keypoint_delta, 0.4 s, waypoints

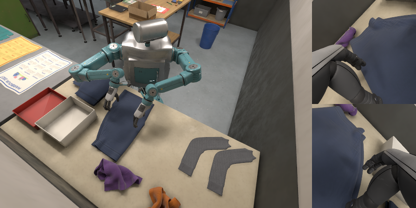R -235 813 612, 0 100 0, -51 0 -86, 80, tips 15 -1 124, 21 94 125, 4 95 125. L -48 814 500, -1 100 0, 52 0 85, 78, tips 15 -2 125, 21 -95 127, 4 -94 126. Base. Camera 1684, 6 79 61, 100 -7 0

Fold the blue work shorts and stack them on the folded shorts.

R501502500499500495502499504t500500500i500501500m500500500 L501502499502499505499500496t500500500i501494498m500500500 B500500500
